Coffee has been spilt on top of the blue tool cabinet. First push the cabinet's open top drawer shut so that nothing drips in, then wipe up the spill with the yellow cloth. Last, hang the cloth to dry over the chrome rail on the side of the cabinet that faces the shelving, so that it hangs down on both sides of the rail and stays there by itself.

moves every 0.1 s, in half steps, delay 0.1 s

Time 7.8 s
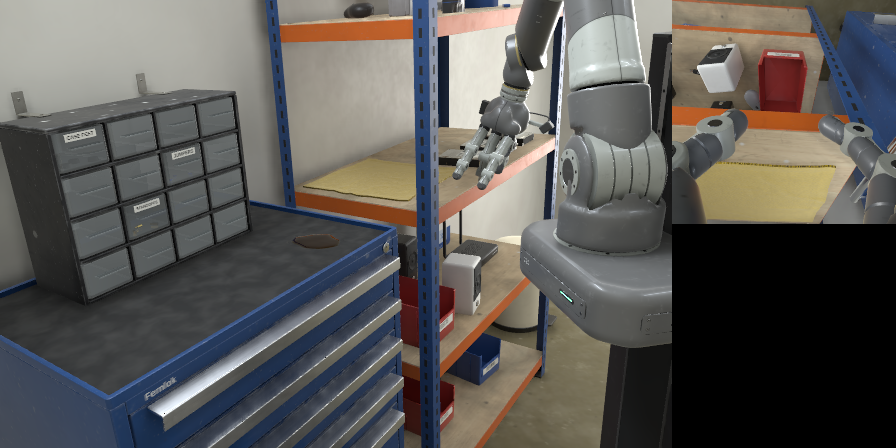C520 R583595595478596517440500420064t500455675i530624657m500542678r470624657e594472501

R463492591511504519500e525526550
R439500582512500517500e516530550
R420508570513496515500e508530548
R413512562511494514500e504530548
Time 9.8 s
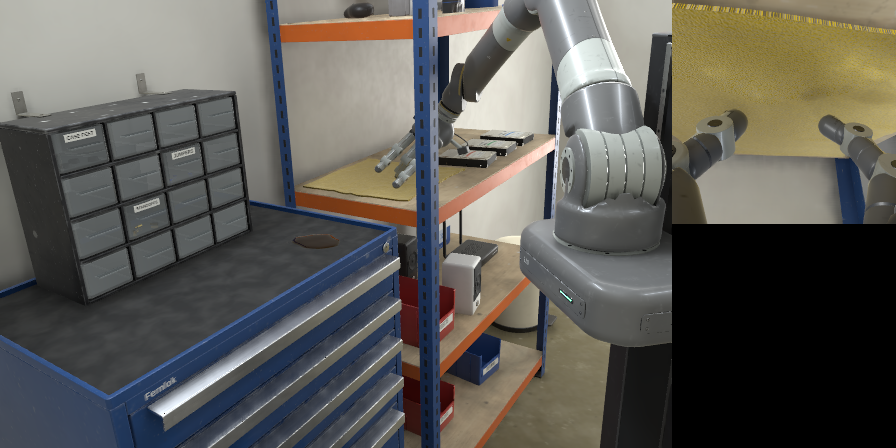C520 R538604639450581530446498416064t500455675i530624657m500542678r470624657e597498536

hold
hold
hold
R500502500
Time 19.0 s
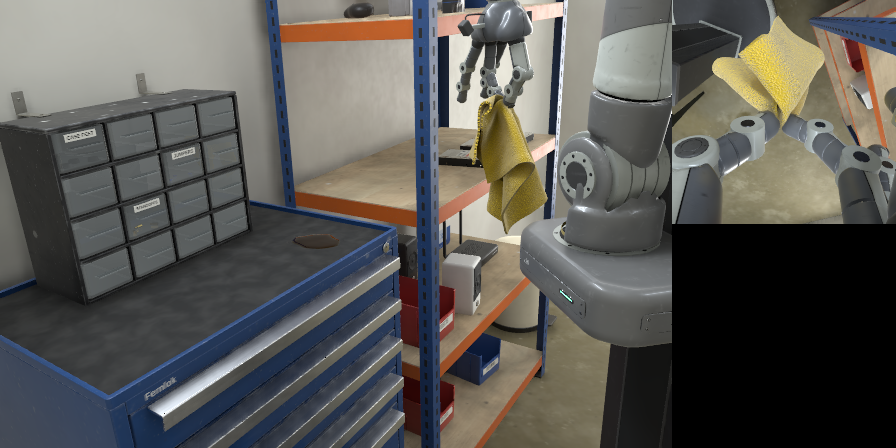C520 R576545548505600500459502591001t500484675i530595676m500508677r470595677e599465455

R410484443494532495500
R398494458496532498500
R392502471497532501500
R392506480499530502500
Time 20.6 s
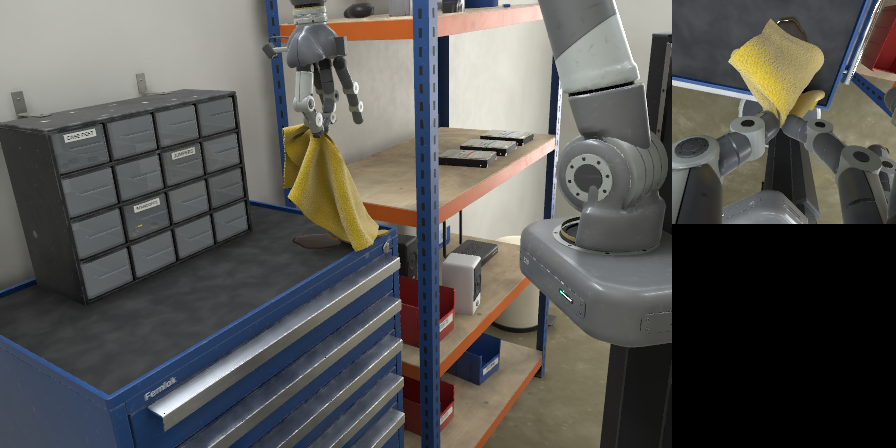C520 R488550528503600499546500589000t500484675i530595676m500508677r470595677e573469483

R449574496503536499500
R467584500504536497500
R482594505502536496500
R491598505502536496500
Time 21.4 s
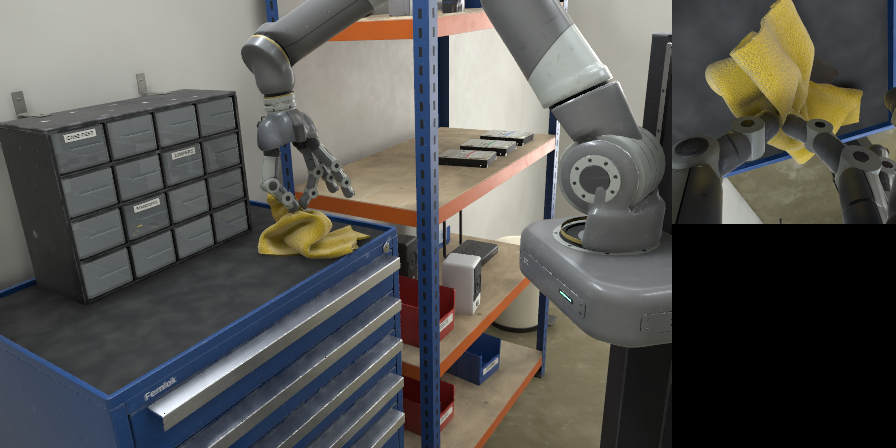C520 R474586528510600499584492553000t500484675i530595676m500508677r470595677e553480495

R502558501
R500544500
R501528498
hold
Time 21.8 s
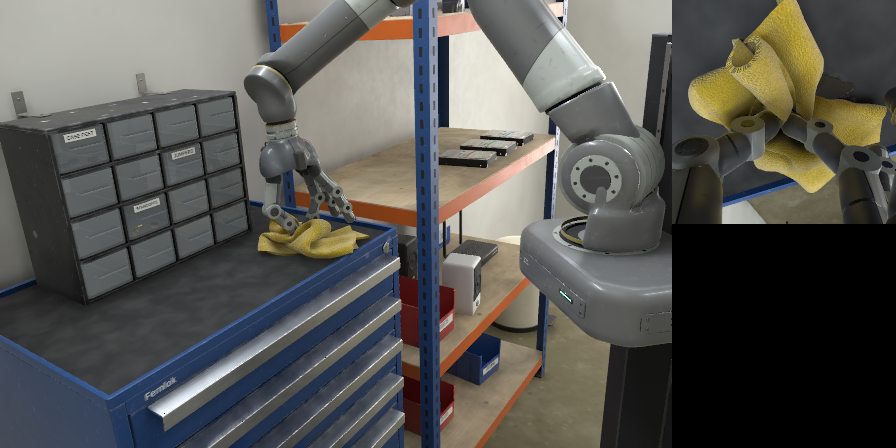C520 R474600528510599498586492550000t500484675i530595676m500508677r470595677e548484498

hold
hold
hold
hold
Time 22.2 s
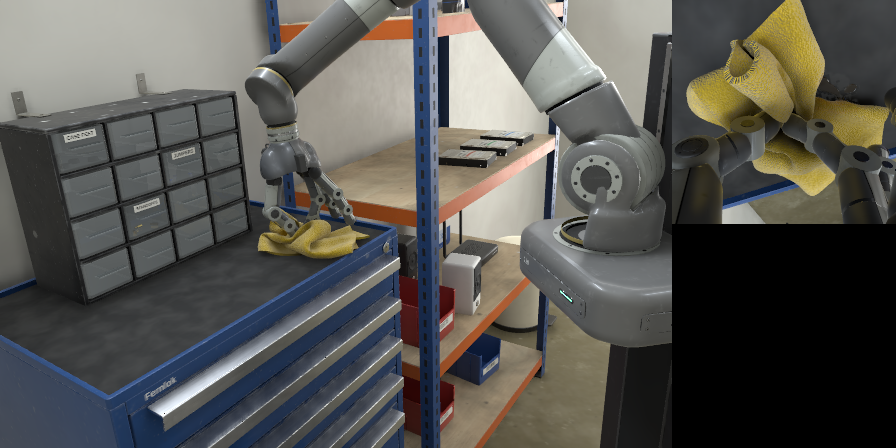C520 R474600528510600499586492550000t500484675i530595676m500508677r470595677e548484498

R509504495
R519504487
R538502481
R554500479
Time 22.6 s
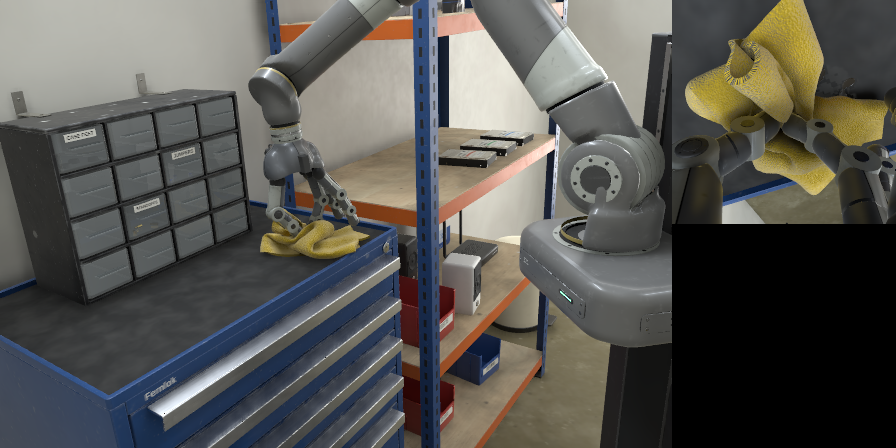C520 R477600526510600499586492550000t500484675i530595676m500508677r470595677e550483497

R562500492
R562500514
R550500535
R530500552
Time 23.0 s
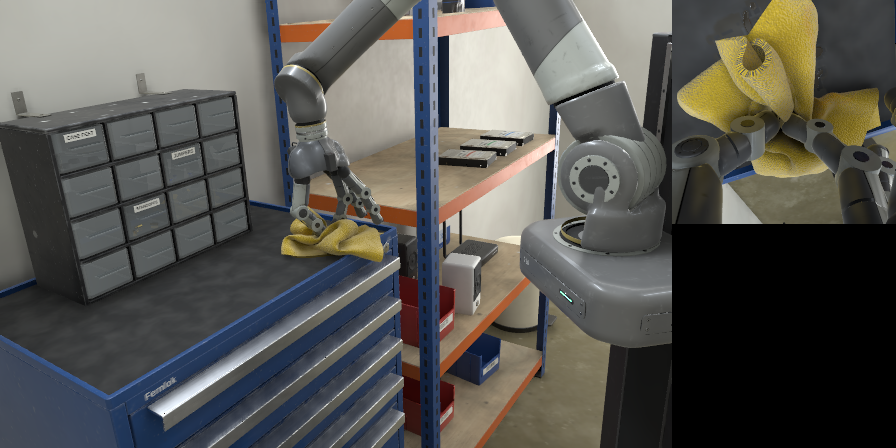C520 R489600527509600499586493550000t500484675i530595676m500508677r470595677e557477493

R505502560
R480504559
R461504550
R450504536
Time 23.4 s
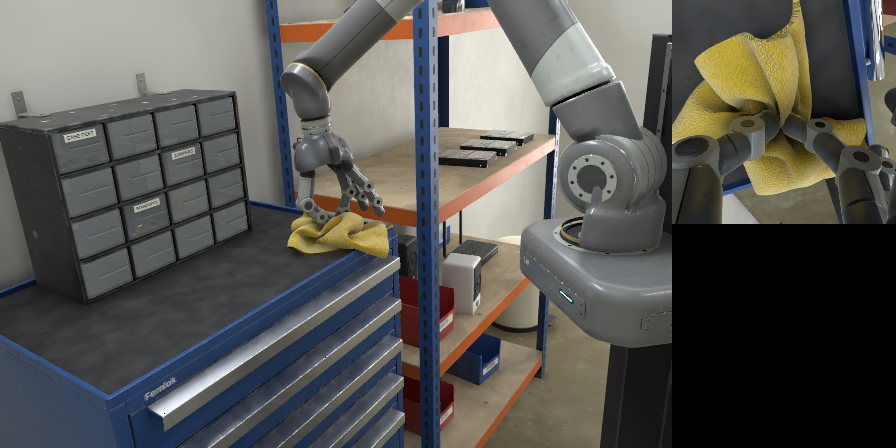C520 R490600538510600498586493550000t500484675i530595676m500508677r470595677e556479498

R442506519t500523489i500499501m500467480r500499500
R437506506t500524488m500466479
R442506483t500519491i500498501m500473485r500498500
R453504464t500515494m500478489
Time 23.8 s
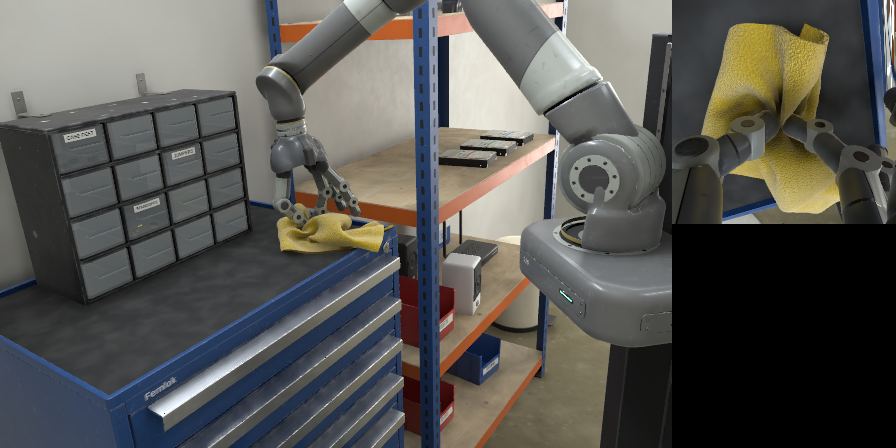C520 R478601543510599498586492550000t500484675i530594677m500508677r470593677e548487503

R475504450t500511495m500484492
R503506444r500501500
R527504449t500512495i500501500m500483492r500502500
R547500458
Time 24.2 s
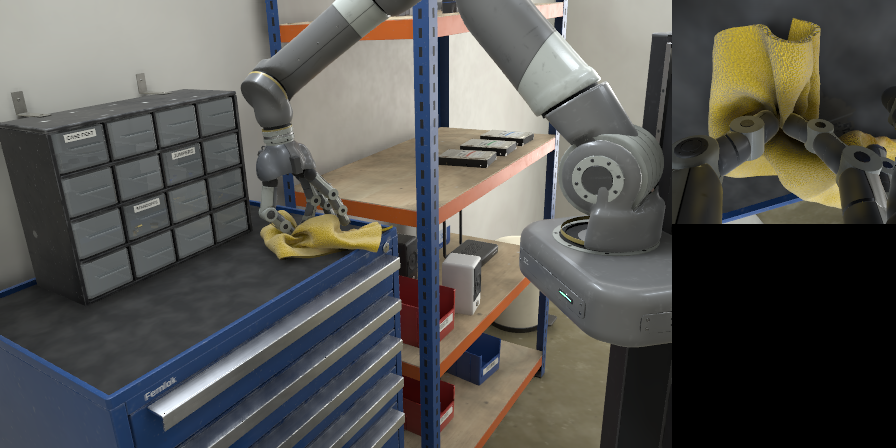C520 R472602532510599499586492550002t500483675i530593677m500508677r470593677e544487499

R559500473i500501499
R564500491
R553500514
R536500540i500501500
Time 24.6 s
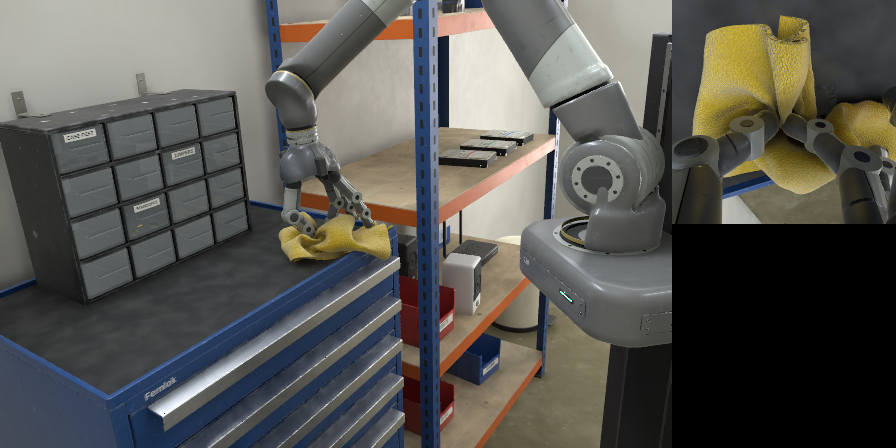C520 R485602527509600499586493550002t500483675i530593676m500508677r470594677e553480494

R509500551
R478502551t500513495m500481491r500500499
R457506530t500512495m500483492
R446506501
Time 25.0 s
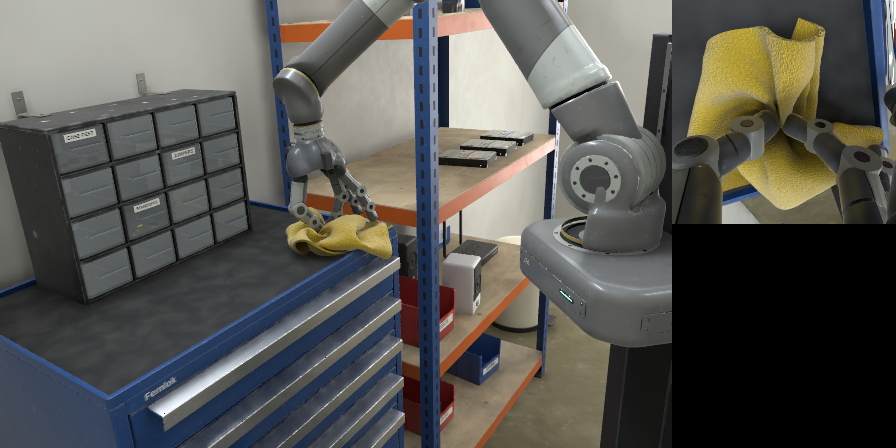C520 R485602537510600498586493550002t500483675i530595676m500508677r470594677e553481497

R466504477t500515494m500479490r500501500
R503504461502500501500t500517492m500475487
R527504471t500520491m500472484
R531502495t500522489m500468481
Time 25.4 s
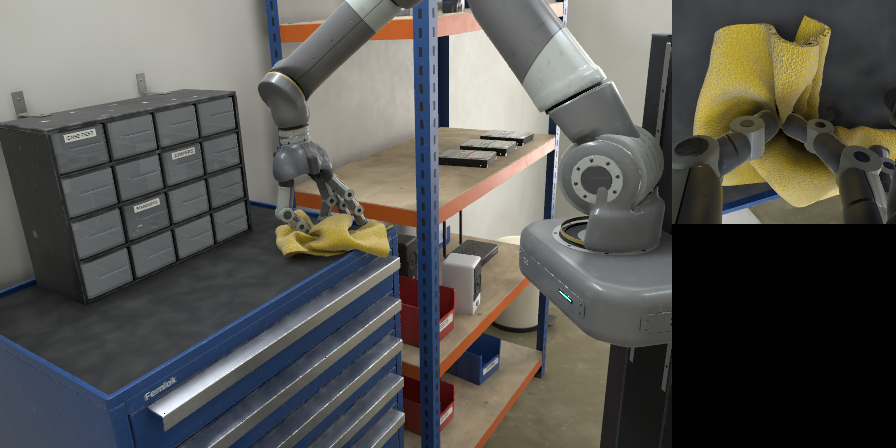C520 R480603532510600499586492550001t500484675i530594676m500508677r470595676e549483497

R521502508t500525488m500465479
R510502507t500526487m500464477
hold
hold
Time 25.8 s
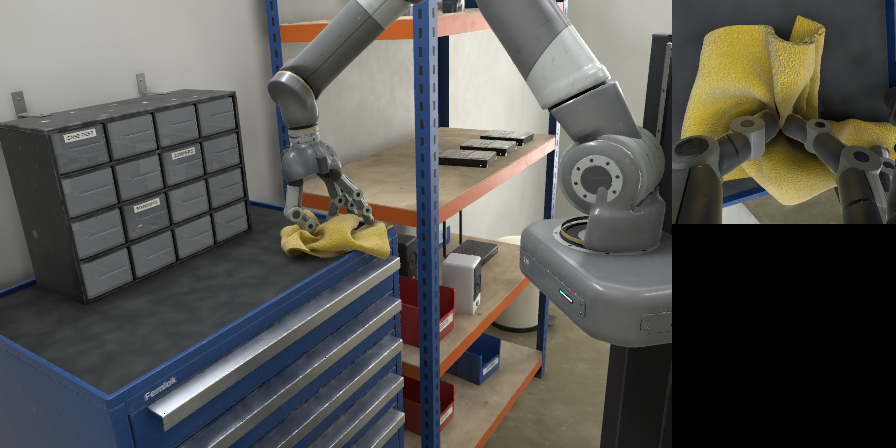C520 R484603533509600499586492550000t500484675i530594676m500508677r470595676e551481496

R500498500
R502488501502504501500
R501474503504508502500
R501452503504514500500t500521490i500499500m500470483r500498501
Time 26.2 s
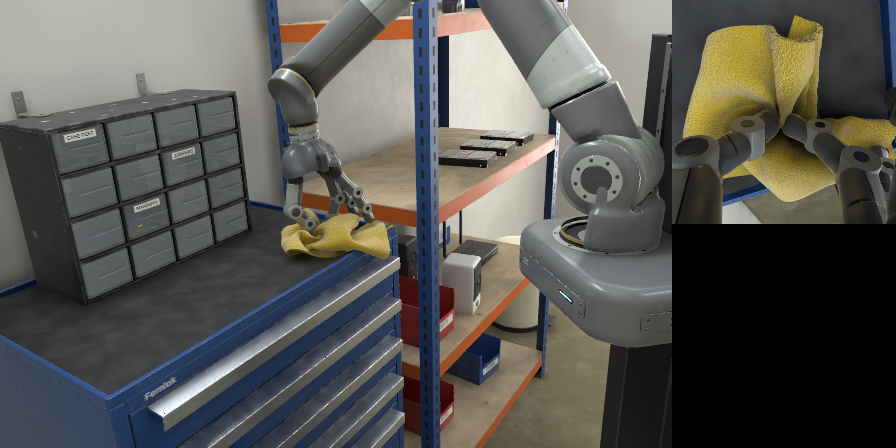C520 R484601533509600499587492549000t500484675i530594676m500508677r470595676e552481495

R498430504506520501500t500516493i500495502m500478488r500495502
R497414505508524502500t500513495i500497501m500482491r500496501
R499404506508526502500t500516493i500499500m500478488r500499500
R497398510508528502500t500518492i500502499m500474486r500502499
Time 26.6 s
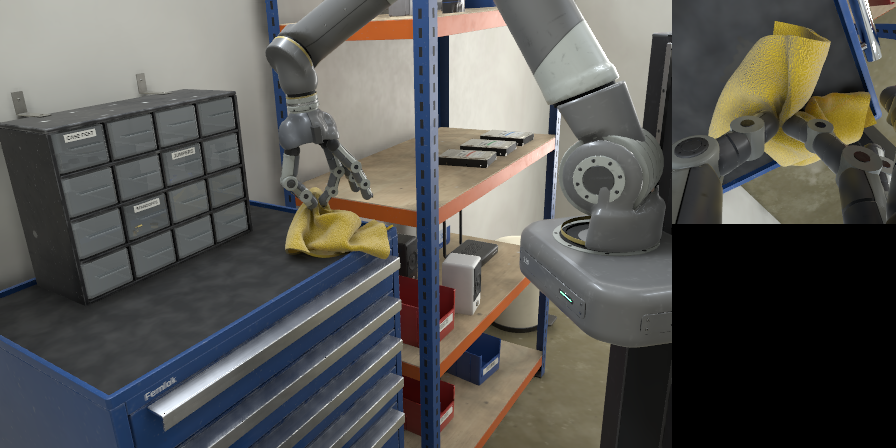C520 R484585534508600503594491534001t500483675i530591678m500508677r470590678e556476490

R497398512509528500500t500521490i500503499m500470483r500503499
R499402520511530501500t500523488m500467480r500503499
R501406529513532502500t500526487m500464477
R503410544513532500500e505498503
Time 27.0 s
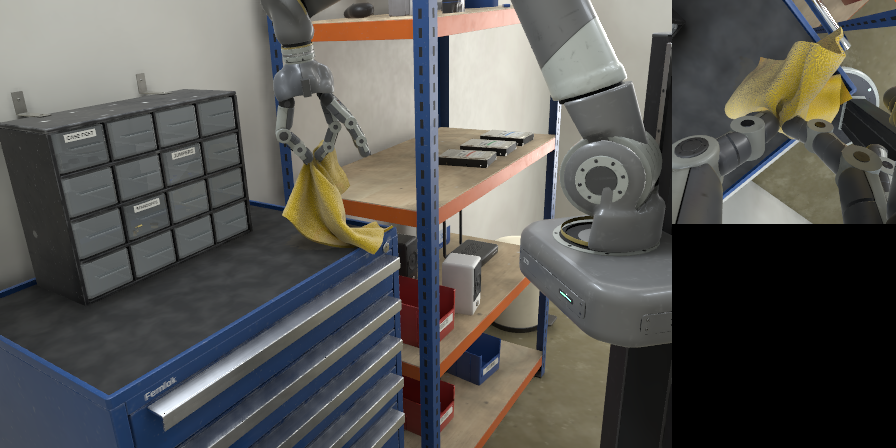C520 R483563538508599509599491511001t500484675i530594677m500508677r470593677e561473484

R504416557513530500500
R507430570513530500500
R507440579516530499500
R510450587516530499500
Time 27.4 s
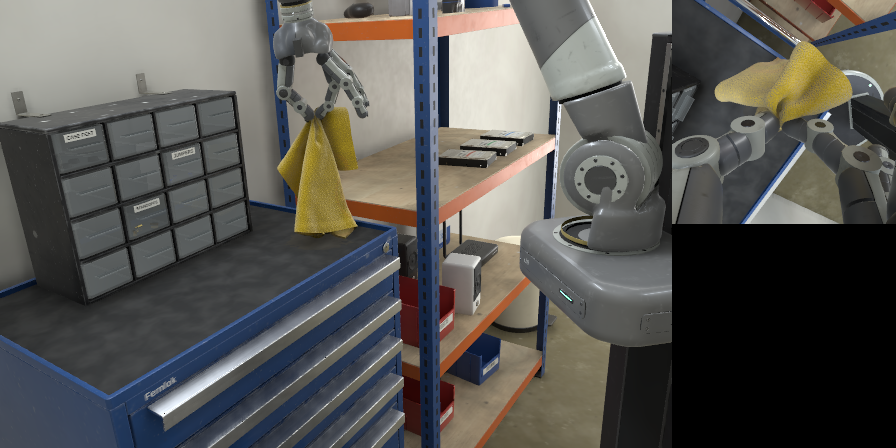C520 R485545552510598517599492487000t500484675i530594677m500508677r470594676e561473485

R512458590516528499500
R513462593516526499500
R511462589516526499500
R510466580516524499500
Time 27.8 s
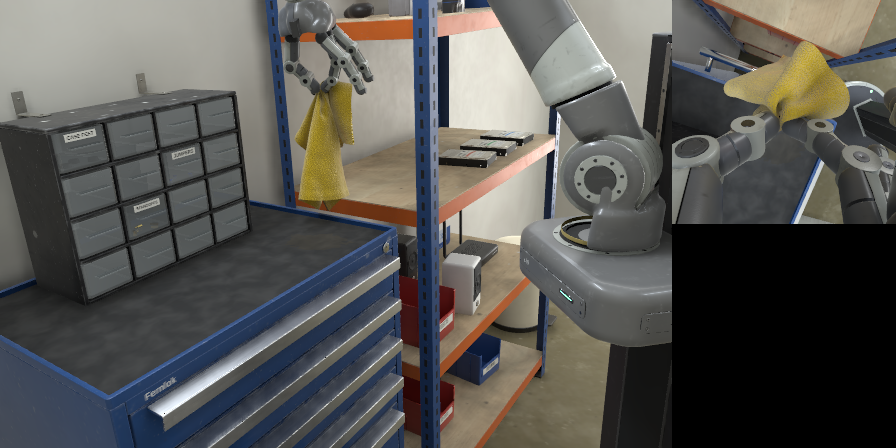C520 R488536571515596525594494466000t500484675i530594677m500508677r470594676e555478491

R509472569513520500500
R506478552509514500500
R503484535507510499500
R501492516
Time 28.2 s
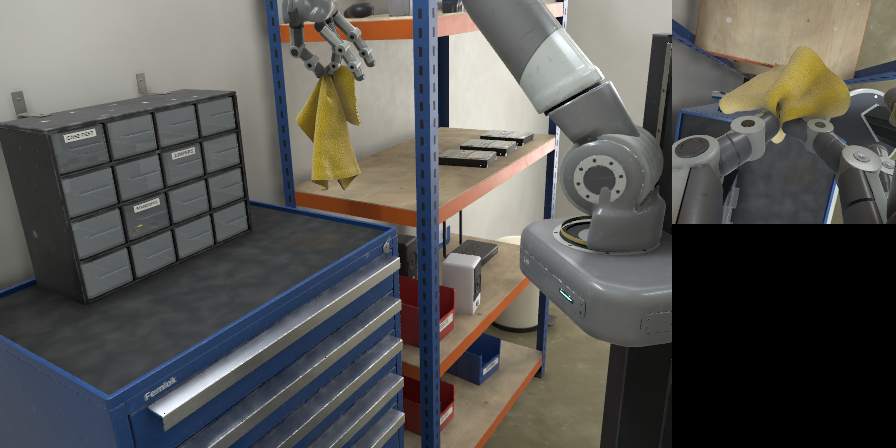C520 R490530584519593530589496454000t500484675i530594677m500508677r470594676e548484498

hold
hold
R500500500502500501500
hold
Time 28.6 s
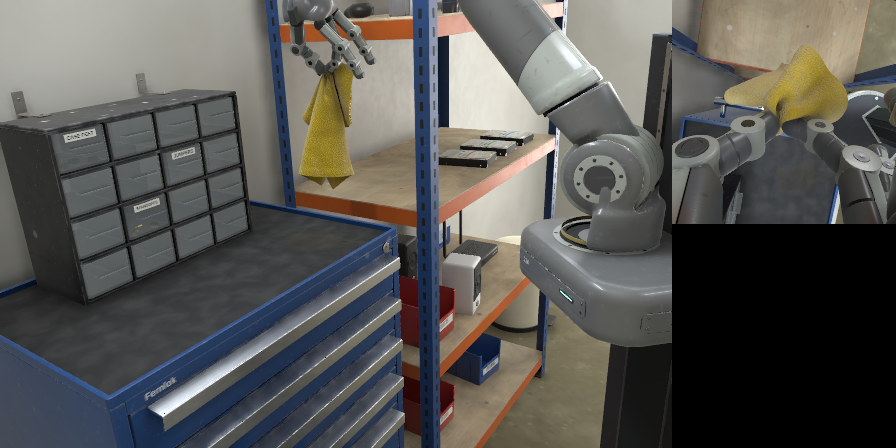C520 R490529586520593531588497452000t500484675i530594677m500508677r470594676e547485499

hold
hold
hold
R503500499
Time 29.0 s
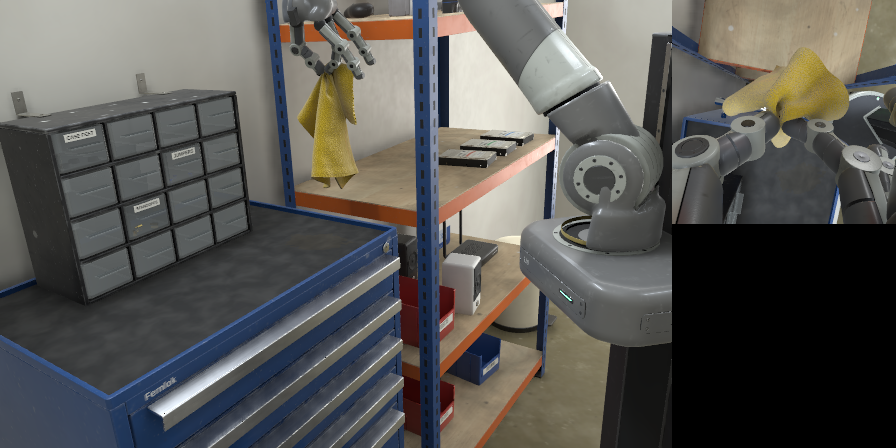C520 R490529586520593532588497452000t500484675i530594677m500508677r470594676e547485499

hold
hold
hold
hold
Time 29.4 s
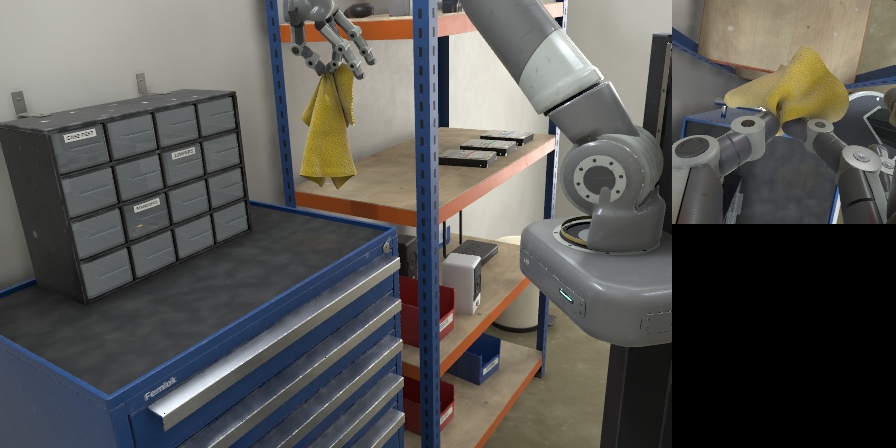C520 R490529586520593532588498452000t500484675i530594677m500508677r470594676e547485499

hold
hold
hold
hold
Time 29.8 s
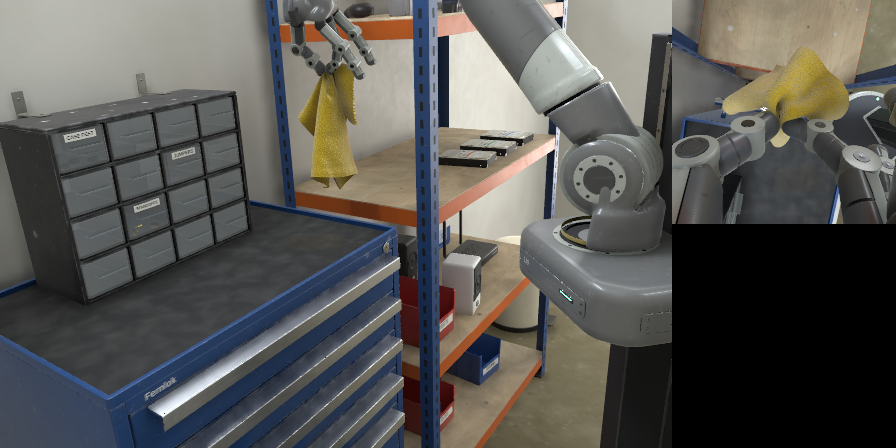C520 R490529586520593532588498452000t500484675i530594677m500508677r470594676e547485499

hold
hold
hold
hold
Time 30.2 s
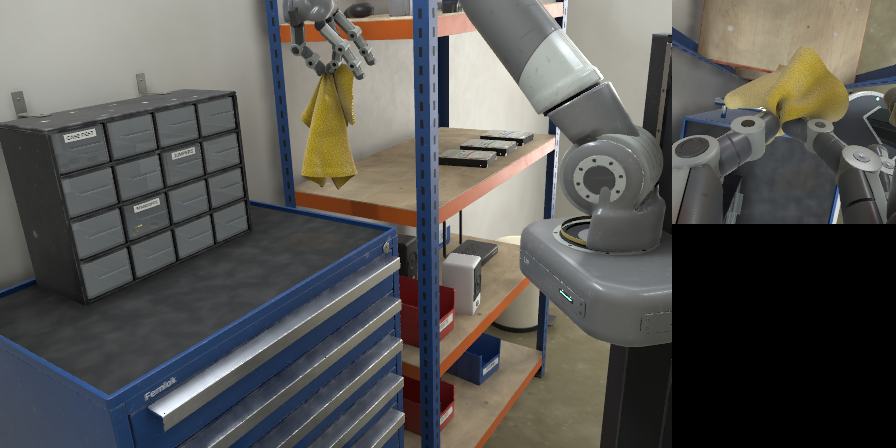C520 R490529586520593532588497452000t500484675i530594677m500508677r470594676e547485499

hold
hold
hold
hold
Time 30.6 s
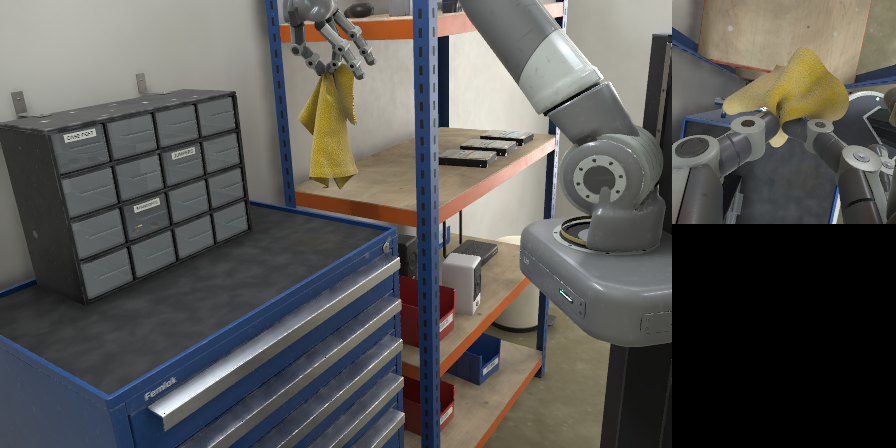C520 R490529586520593532588497452000t500484675i530594677m500508677r470594676e547485499

hold
hold
hold
hold
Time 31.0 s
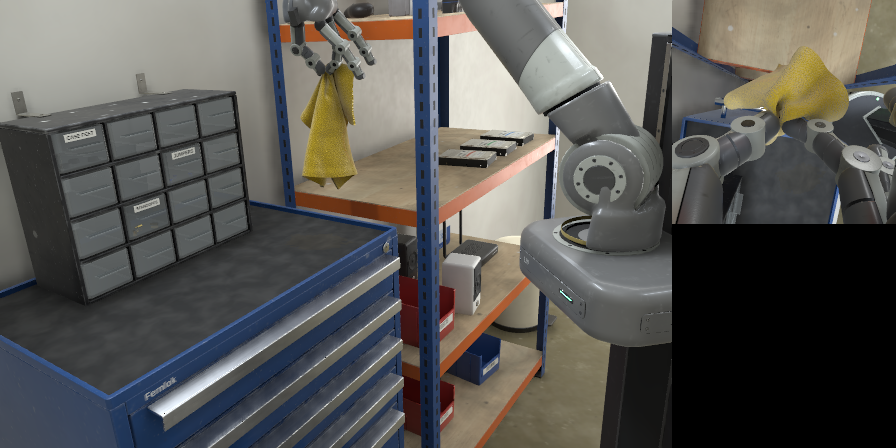C520 R490529586520593532588498452000t500484675i530594677m500508677r470594676e547485499

hold
hold
hold
hold
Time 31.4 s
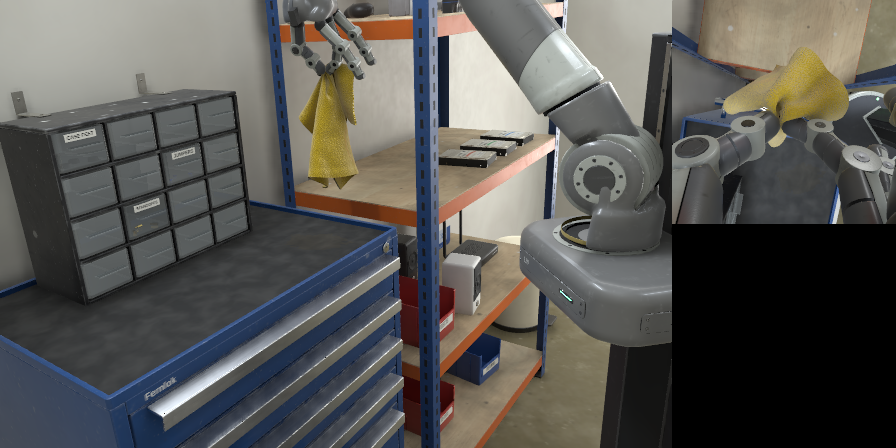C520 R490529586520593532588497452000t500484675i530594677m500508677r470594676e547485499

hold
hold
hold
hold
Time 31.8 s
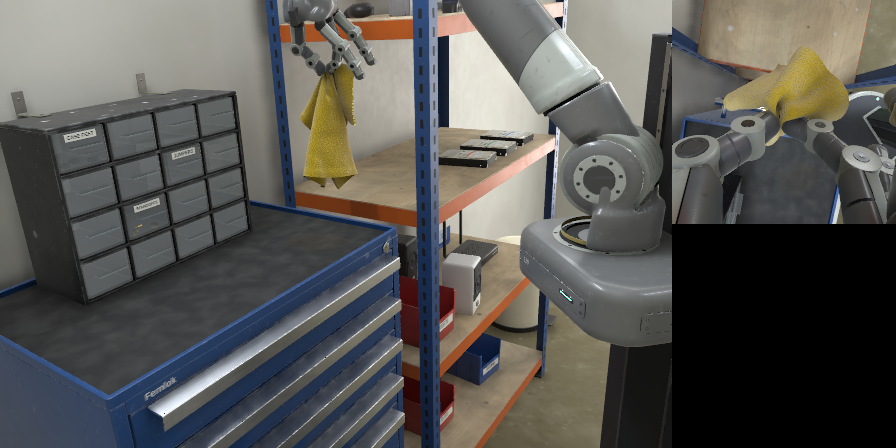C520 R490529586520593532588498452000t500484675i530594677m500508677r470594676e547485499

hold
hold
hold
hold
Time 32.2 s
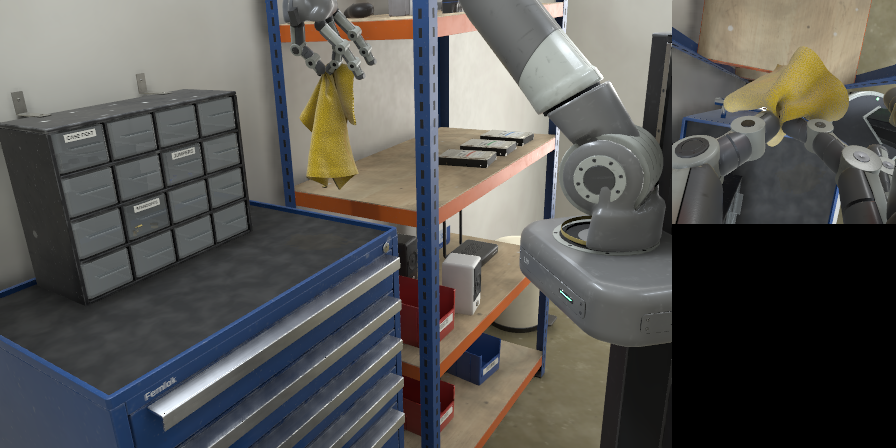C520 R490529586520593532588497452000t500484675i530594677m500508677r470594676e547485499

hold
hold
hold
hold
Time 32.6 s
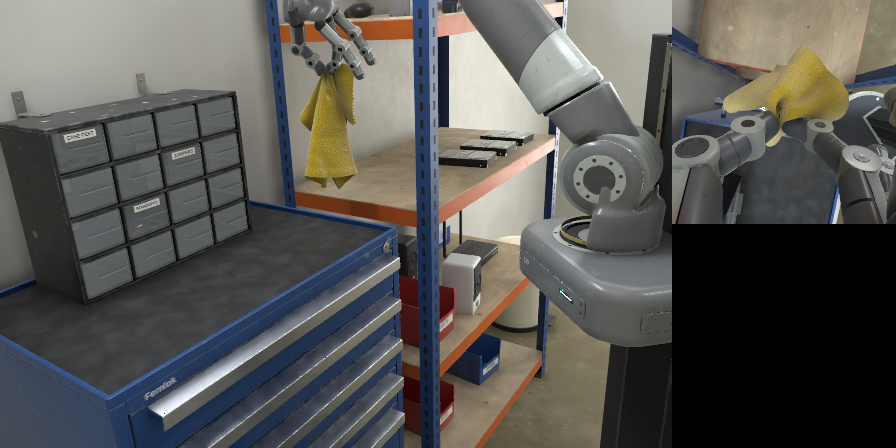C520 R490529586520593532588497452000t500484675i530594677m500508677r470594676e547485499

hold
hold
hold
hold
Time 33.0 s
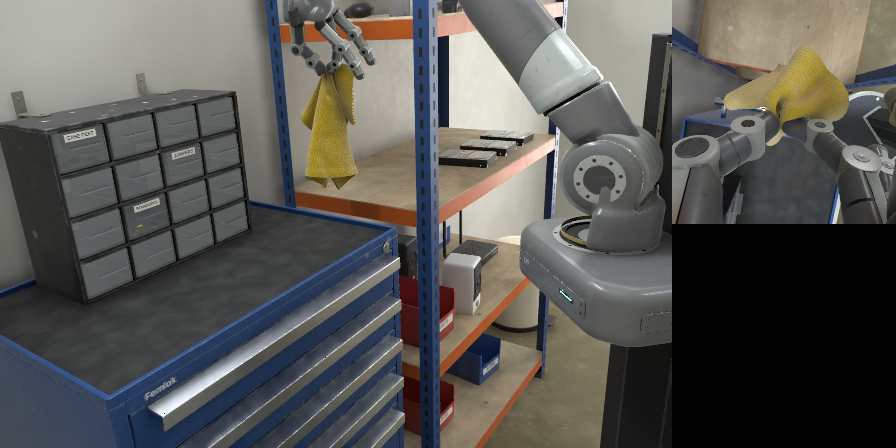C520 R490529586520593532588497452000t500484675i530594677m500508677r470594676e547485499

hold
hold
hold
hold
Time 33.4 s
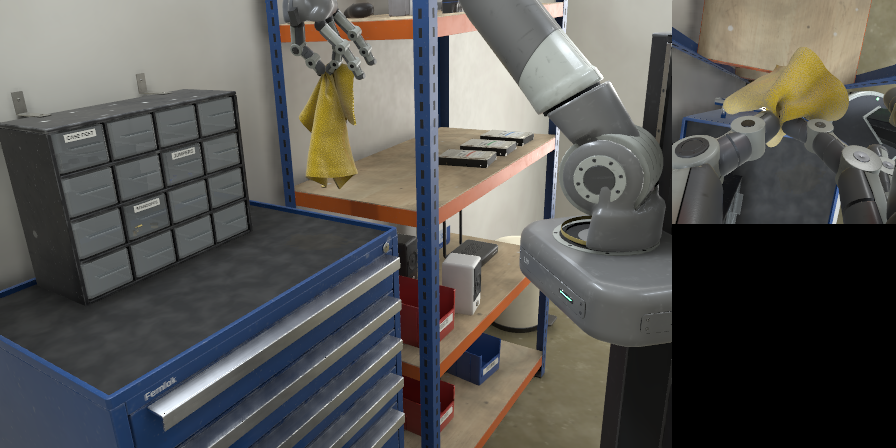C520 R490529586520593532588498452000t500484675i530594677m500508677r470594676e547485499

hold
hold
hold
hold
